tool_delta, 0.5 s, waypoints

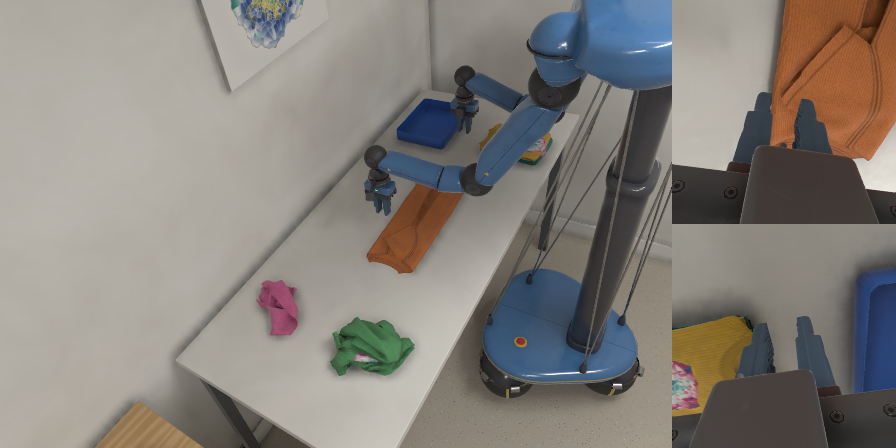R 317 1160 1701, 0 100 0, -83 0 55, 23. L -28 1174 1306, 1 100 0, 83 0 -55, 22. Base. Camera 2086, -11 68 73, 99 16 0

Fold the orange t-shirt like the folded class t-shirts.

R501500500500500500500 L499500500500500500500 B500468500
